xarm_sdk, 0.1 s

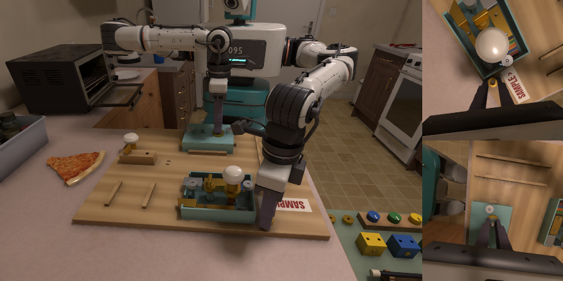R 349 -19 984, 0 0 -100, 99 14 0, 16. L 630 145 934, 0 0 -100, -97 24 0, 26. Base. Camera 968 95 1331, -83 -18 -53, -22 98 0
right.set_servo_cartesian([349.5, -18.8, 983.8, -179.9, 0.2, 98.0])
right.set_gripper_position(104)
left.set_servo_cartesian([629.7, 145.0, 933.6, 179.9, 0.0, -104.1])
left.set_gripper_position(171)
base.move(0.0, 0.0, 0.0)

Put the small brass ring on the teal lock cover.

right.set_servo_cartesian([349.5, -18.7, 987.3, -179.9, 0.2, 98.0])
left.set_servo_cartesian([629.7, 145.0, 938.6, 179.9, 0.0, -104.1])
left.set_gripper_position(0)
base.move(0.0, 0.1, 0.0)
